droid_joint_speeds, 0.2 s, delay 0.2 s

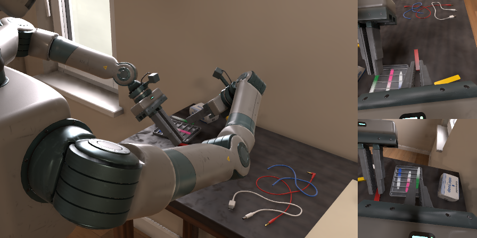R joints 64 -3 -32 44 74 -84 112, 766 117 49, -6 75 -65, 100 8 0, 9. L joints 90 43 -108 101 -71 31 -31, 652 84 32, 18 -67 -72, -96 -27 0, 13. Torso joints 624. Camera -251 -649 714, 69 56 -46, 64 -77 2

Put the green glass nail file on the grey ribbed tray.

[-0.03, -0.01, 0.00, -0.12, 0.00, 0.02, -0.15, 0.95, -0.06, -0.02, 0.00, -0.04, -0.01, -0.03, -0.04, 0.94, 0.000]
